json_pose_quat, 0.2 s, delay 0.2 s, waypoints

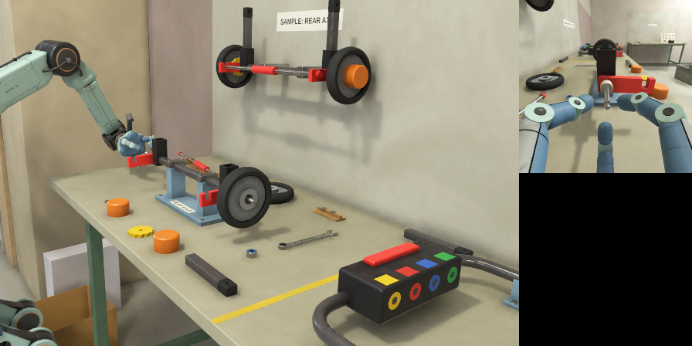R 477 -67 102, -1 -100 -1, -87 1 -50, 32, tips 0 -24 147, 21 12 147, -21 12 146. Base. Camera -109 -1444 422, 58 77 -25, 80 -60 2
{"arm": {"position": [0.477, -0.067, 0.102], "rotation": [0.354, 0.352, -0.618, 0.607], "gripper": 0.032, "thumb": [0.000, -0.024, 0.147], "index": [0.021, 0.012, 0.147], "middle": [-0.021, 0.012, 0.146]}, "base": [0.000, 0.000, 0.000]}

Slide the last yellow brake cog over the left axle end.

{"arm": {"position": [0.453, -0.049, 0.122], "rotation": [0.300, 0.324, -0.669, 0.598], "gripper": 0.071, "thumb": [0.000, -0.044, 0.147], "index": [0.038, 0.022, 0.147], "middle": [-0.037, 0.022, 0.146]}}
